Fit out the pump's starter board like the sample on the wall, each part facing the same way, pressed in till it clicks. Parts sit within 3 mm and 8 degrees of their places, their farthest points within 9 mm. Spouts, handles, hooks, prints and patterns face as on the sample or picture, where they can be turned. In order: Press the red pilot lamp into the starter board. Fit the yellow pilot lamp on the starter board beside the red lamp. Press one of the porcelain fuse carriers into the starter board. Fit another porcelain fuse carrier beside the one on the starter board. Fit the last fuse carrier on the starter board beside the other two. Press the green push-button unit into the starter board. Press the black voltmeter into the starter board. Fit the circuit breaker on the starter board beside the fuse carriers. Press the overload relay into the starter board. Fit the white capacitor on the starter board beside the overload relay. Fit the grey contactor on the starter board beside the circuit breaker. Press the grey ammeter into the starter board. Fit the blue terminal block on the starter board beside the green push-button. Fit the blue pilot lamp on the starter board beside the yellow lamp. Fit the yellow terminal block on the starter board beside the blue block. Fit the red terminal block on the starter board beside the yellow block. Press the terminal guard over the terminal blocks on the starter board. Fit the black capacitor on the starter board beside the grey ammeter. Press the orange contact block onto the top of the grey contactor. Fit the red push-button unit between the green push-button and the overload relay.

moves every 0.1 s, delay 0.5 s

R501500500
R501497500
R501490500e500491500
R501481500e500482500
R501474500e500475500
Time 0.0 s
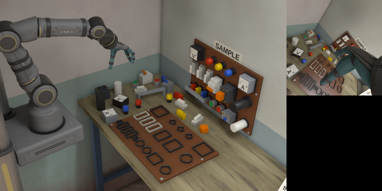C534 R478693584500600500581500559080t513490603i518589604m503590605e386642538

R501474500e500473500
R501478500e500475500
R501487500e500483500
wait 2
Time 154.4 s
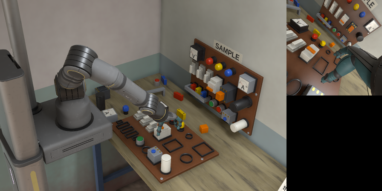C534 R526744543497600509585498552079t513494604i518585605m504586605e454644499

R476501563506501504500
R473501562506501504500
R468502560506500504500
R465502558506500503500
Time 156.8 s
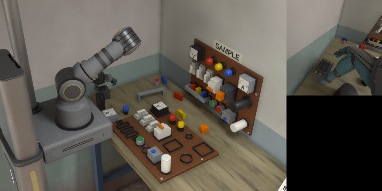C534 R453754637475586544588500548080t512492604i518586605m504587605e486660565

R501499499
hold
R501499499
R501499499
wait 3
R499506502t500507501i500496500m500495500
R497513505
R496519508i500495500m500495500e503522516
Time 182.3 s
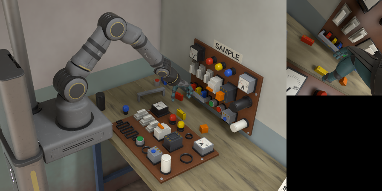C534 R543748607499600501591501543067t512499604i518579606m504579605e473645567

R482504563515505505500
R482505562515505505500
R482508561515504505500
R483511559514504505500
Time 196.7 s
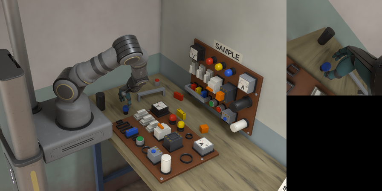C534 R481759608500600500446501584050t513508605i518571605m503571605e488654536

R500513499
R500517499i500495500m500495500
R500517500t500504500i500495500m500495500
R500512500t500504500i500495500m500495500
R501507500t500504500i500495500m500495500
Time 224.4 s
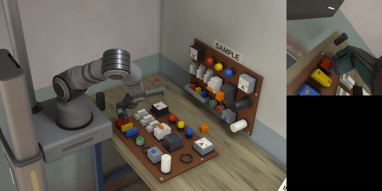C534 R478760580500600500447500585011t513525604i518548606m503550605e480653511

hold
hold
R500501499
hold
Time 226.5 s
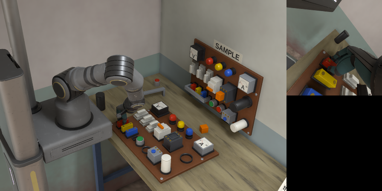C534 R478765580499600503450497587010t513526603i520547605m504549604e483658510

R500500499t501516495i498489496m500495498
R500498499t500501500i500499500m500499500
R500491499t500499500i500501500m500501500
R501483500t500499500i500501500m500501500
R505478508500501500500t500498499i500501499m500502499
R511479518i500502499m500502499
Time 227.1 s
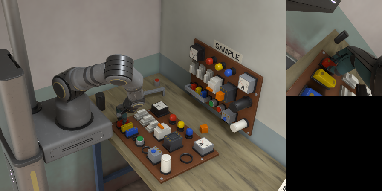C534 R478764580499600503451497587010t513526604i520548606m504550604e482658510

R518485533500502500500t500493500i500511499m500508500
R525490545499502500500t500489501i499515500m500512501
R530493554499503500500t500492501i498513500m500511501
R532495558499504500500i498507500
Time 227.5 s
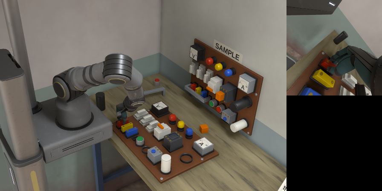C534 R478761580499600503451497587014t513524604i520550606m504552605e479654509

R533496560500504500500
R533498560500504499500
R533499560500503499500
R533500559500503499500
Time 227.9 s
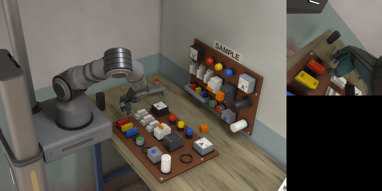C534 R483756589499600502452498588028t513518604i520559605m504559605e482653515

R532501558500503499500
R531503554500504499500
R527504546
R522506537500502499500
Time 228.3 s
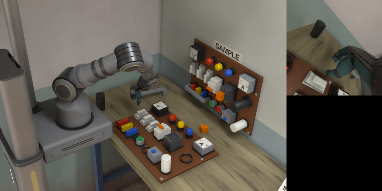C534 R496755612499600501456499590039t512513604i518565605m504565605e491658535

R514509523
R507510512500501499500
R503508503
hold
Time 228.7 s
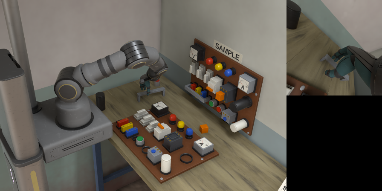C534 R505755630499600500459500591039t512513604i518565605m504565605e494664547

hold
hold
R500503499t500503500i500497500m500497500
R500507499t500505500i500495500m500495500
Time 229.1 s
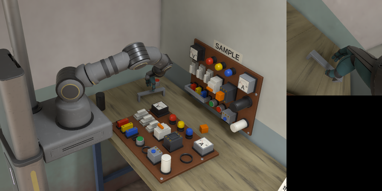C534 R511758640500600500461500592039t512513604i518565605m504565605e494670556

R500510499t500505500m500495500
R500510499t500504500i500495500m500495500
R500507500t500504500i500495500m500495500
Rt500504500i500495500m500495500
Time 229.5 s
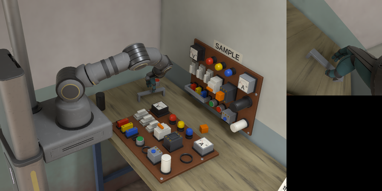C534 R511759640500600500461500592039t512514604i518565605m504565605e495671557

Rt500504500i500495500m500495500
R501500499t500504500i500495500m500495500
Rt500504500i500495500m499495500
R500500499t500504500i500495500m499495500
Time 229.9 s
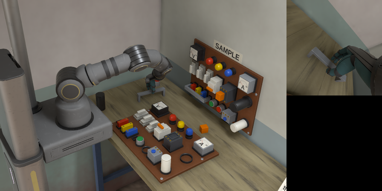C534 R511762640500600500461500592026t513519604i518559605m504558605e495673557

Rt500501500i500499500m500499500
Rt501507498i499496498m500498498
Rt501514496i499493497m501496498
Rt502517494i499491496m500494497
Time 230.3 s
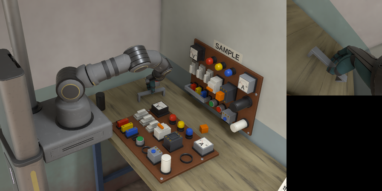C534 R511763640500600500461500592017t513523605i518553605m504553606e495673557

Rt501516495i500491497
Ri500490497
R501496500m501494498
R501490499
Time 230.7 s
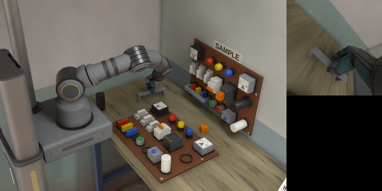C534 R511763640500600500461500592016t513523605i518552605m503552605e495673557

R499482495500496500500
R496476489500489500500
R493474482500483500500
R490477476500479500500
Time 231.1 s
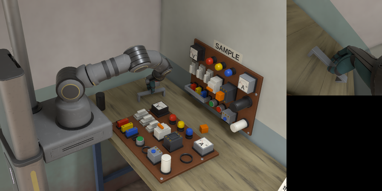C534 R511763640500600500461500592014t513525604i518552605m503552605e495673557

R489481472500477500500
R488485469500477501500
R488487468500477501500
R487489468500477501500
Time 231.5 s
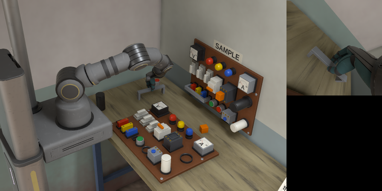C534 R510756637500600500452500588014t513525604i518552605m504552605e495669554

R487491468500477500500
R487492468500476500500
R487493467499477500500
R487494467499477500500
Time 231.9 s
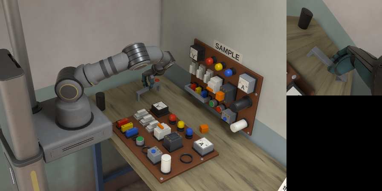C534 R506750627500600500430500572014t513525604i518552605m504552605e495666548

R487495467499477500500
R487495467499477501500
R487496467499477501500
R487497467500477501500
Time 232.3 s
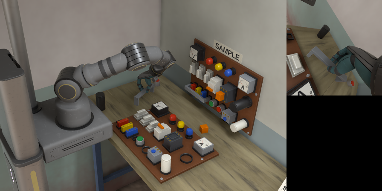C534 R502747617500600501415500553014t513525604i518552605m504552605e494664544

R487498467500476500500
R486499467500476500500
R487500467499477500500
R487501467499477500500
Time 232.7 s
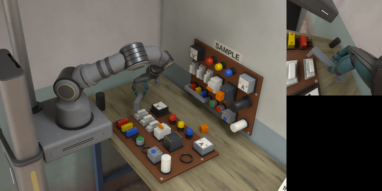C534 R498746606500600500404500528014t513525604i518552605m504552605e493662540

R487502467499477500500
R487504467500477500500
R487506468500477501500
R487509468500477501500
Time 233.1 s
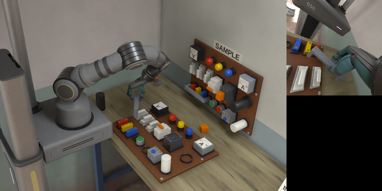C534 R492745593500600500400500496014t513525604i518552605m504552605e491658535

R488513471499478500500
R490518475499481500500
R493520483499487500500
R497518491500493500500
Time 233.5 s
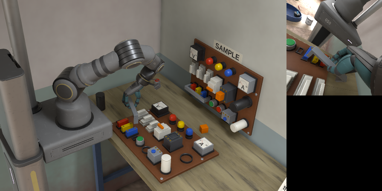C534 R488746583501600500404501473014t513525604i518552605m504552605e489656533

R499513496500497500500
R500507499
hold
hold
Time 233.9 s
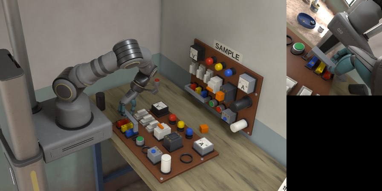C534 R484752573500600500414500448014t513525604i518552605m504552605e489655531

hold
R500500500
R500502500501500500500
R499504500501501500500
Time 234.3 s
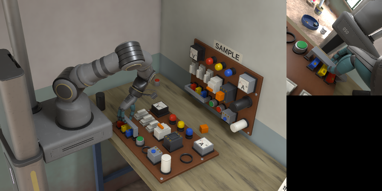C534 R484756572500600500416500446014t513525604i518552605m504552605e490657532

R500505499
R500505500
R500505500
R500505500
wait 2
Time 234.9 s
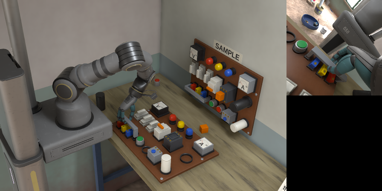C534 R484756572500600501416501446014t513525604i518552605m504552605e490657532

hold
R500500500
hold
hold
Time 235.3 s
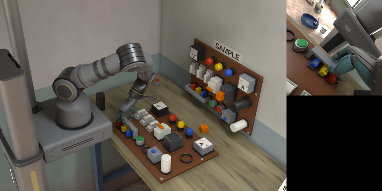C534 R483758572500600501415501447014t513525604i518552605m504552605e491658532

R501501500t503522492i499485494m500490496
R501503500t503526490i499483493m500489495
R501505500t503527489i499482493m500489495
R500507500
R500508500
R501510500
R501511500
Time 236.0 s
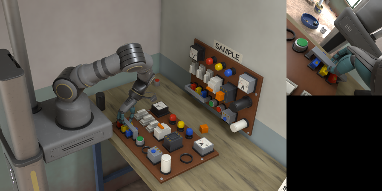C534 R483759572500600501415501447014t513525604i518551605m504552605e491659532

R501513500
R501515500
R501500500
hold
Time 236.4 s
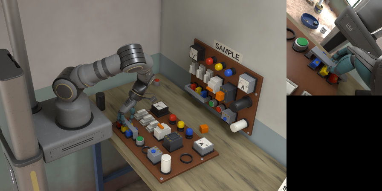C534 R483760572500600501415501447013t513525604i520551605m504551605e491659532

hold
hold
hold
R502502500
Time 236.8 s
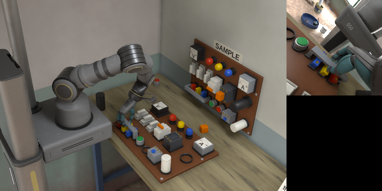C534 R483760572500600501415501447013t513524604i520550605m504551604e492660533

Rt502524491i497485494m500492497
R502501500t501510497i498494498m500496499
R502499500t500499500i501500500m500500499
R501492500t500499500i501501500m500501500
R501485501t500498500i501501500m500501500
R496479507501504500500t500498500i500501500m500501500
R490478515500511500500t500496500i500504500m500504500
R483482523500517500500t500491500i499511500m500510500
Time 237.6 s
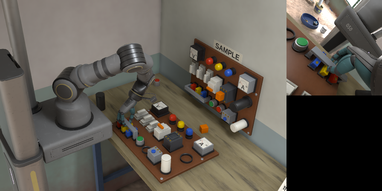C534 R483760572500600501415500447014t513524604i519551605m504551605e491659532

R480486527500520500500t500487500i499516500m500513500
R479489529500522501500t500484500i498518500m500517500
R479490531500523501500t500486500i498515500m500515500
R478491531500523501500t500491500
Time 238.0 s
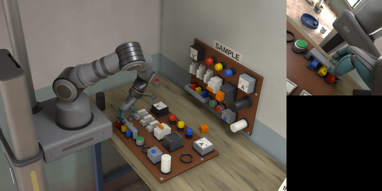C534 R483756572500600501415501448018t513522604i520553605m504553605e489656532

R478491531500523500500
R478492531500523500500
R478493530501523500500
R478494531501523501500
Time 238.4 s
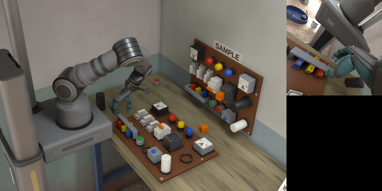C534 R477750581501600501406501467045t513510604i519568606m504567605e488653533

R478494531501523501500
R478495531500523501500
R478496531500523500500
R478497531500523500500
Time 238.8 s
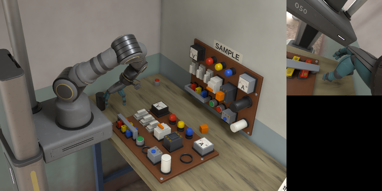C534 R468747593501600500400501498063t513501604i518577606m504577605e486651536

R478499531501523500500
R479503529501522500500
R481508526501519501500
R487511518501513501500
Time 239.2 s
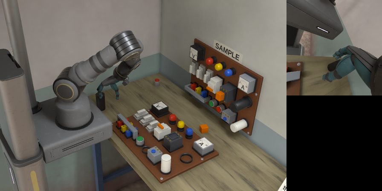C534 R460745603500600500403500525063t513501604i518577606m504577605e485649539

R493513510
R498510503500502500500
hold
hold
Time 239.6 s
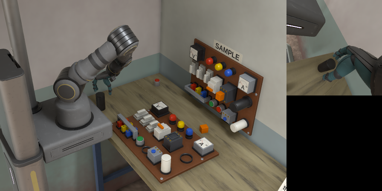C534 R454745613501600500412501547063t513501604i518577606m504577605e484647543

hold
R501507499t500502500m500498500
R500514500t500505500i500497500m500495500
R500519500t500505500
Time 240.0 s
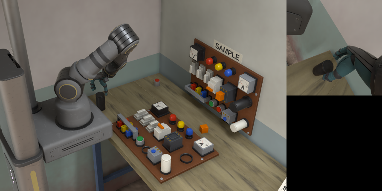C534 R450749618500600500418500557063t513501604i518577606m504577605e484649548

R500519500t500505500i500497500m500495500
R501514499t500505500i500497500m500495500
R501508500t500505500i500497500m500495500
Rt500505500i500497500m499495500
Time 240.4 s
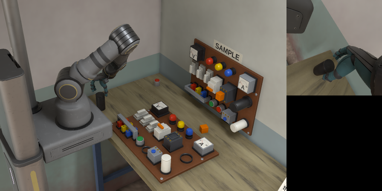C534 R450751617500600500418500557062t513502604i518577606m504576605e485649549

Rt500504500i500497500m499495500
Rt500504500i500496500m500495500
Rt500504500m500495500
Rt500504500i500496500m500500499
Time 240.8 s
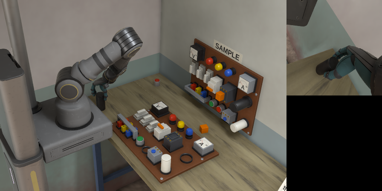C534 R450757618500600500418500557051t513508604i518573606m504569605e487654552

Rt500499500i500495500m500501500
Ri500495500
Ri500494500
Rt500507499i500496499m500498499
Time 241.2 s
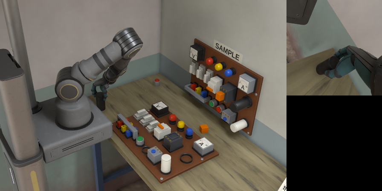C534 R450757618500600500418500557042t513512604i518569606m503564606e487654552

Rt501516497i500491498m500495498
Rt501515498i500493498
Rt501514498i500491498
Rt501517497i499489498m500495499
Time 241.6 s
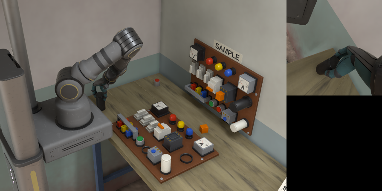C534 R450757618500600500418500557041t513512605i518565606m503565606e487654552

Rt501519496i499487497m500494499
hold
Rt502520496i500486497m501493499
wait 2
R500493499
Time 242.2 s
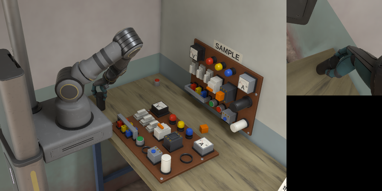C534 R450757618500600500418500557036t513514604i518564605m503564605e487654552

R500486498
R502475497
R507469493500502500500
R517469484500507500500t502522495i499485497m500492498
R527473474500512500500t502525493i498484496m500491497
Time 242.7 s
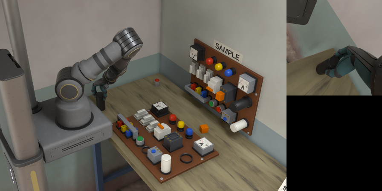C534 R450757618500600500418500557036t513514604i519563605m504563605e487654552

R537478465500517500500t502527492i498482495m500490497
R543481459500520500500t503529491i499481495
R546483455500522500500
R547485454500523500500
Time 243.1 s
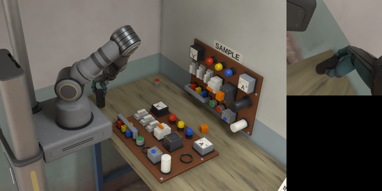C534 R451749616500600500419500558036t513514604i519563605m504563605e484648545

R548486453500524501500
R548487453500523500500
R548488454500523500500
R548490454499523500500
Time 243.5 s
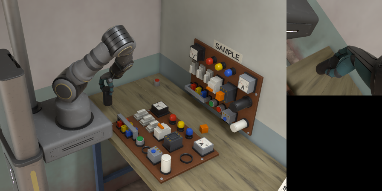C534 R462742606500600500429500571035t513515604i518563605m503563605e479643531

R549491453499524500500
R549491453499524500500
R549492453500524500500
R548492454500523500500
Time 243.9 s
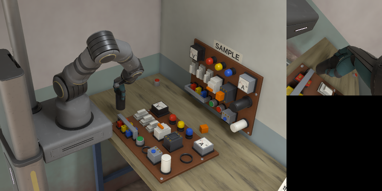C534 R480737589500600501454499589035t513515604i518563605m503563605e465640512

R548494453500523500500
R549495453499523500500
R549497453499523500500
R549498454499523500500
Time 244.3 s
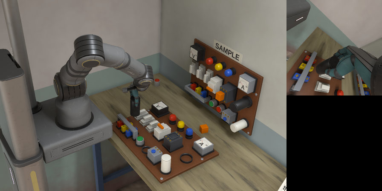C534 R495734575500600500478500597035t513515604i518563605m503563605e459640507

R549500454500524500500
R549503454500524499500
R548507455500523499500
R546512457499522499500
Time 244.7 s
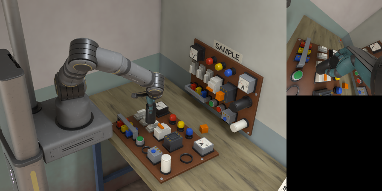C534 R511732559500600501505499600035t513515604i518563605m503563605e456641503

R539520463499519500500
R531527471499515500500t501528492m501490497
R519533483500509500500
R509534492
